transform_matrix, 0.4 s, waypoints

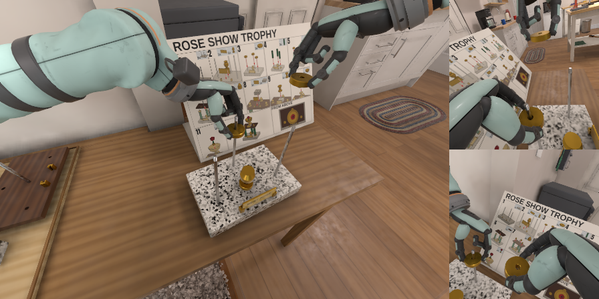R 601 -133 249, -22 44 -87, 89 45 0, 21, tips 13 15 105, 13 59 106, 5 38 55. L 573 -22 159, -27 -43 -86, -84 55 -1, 21, tips 13 -15 104, 12 -59 106, 6 -38 54. Base. Head 0 21. Camera 318 -1 370, 68 0 -74, 0 -100 0
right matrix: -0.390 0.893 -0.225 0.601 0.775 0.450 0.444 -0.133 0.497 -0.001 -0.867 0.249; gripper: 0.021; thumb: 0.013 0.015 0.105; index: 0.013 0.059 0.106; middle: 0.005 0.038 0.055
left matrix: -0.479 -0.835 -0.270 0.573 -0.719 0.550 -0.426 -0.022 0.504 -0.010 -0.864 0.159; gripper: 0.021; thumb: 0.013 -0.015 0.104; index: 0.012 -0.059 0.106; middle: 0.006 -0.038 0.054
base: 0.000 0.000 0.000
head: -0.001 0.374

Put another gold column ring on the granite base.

right matrix: -0.391 0.893 -0.224 0.601 0.776 0.450 0.443 -0.133 0.496 0.000 -0.868 0.249; gripper: 0.005; thumb: 0.013 0.022 0.103; index: 0.013 0.052 0.104; middle: 0.005 0.038 0.054
left matrix: -0.483 -0.835 -0.263 0.572 -0.719 0.550 -0.425 -0.021 0.499 -0.016 -0.866 0.086; gripper: 0.005; thumb: 0.013 -0.021 0.103; index: 0.013 -0.052 0.104
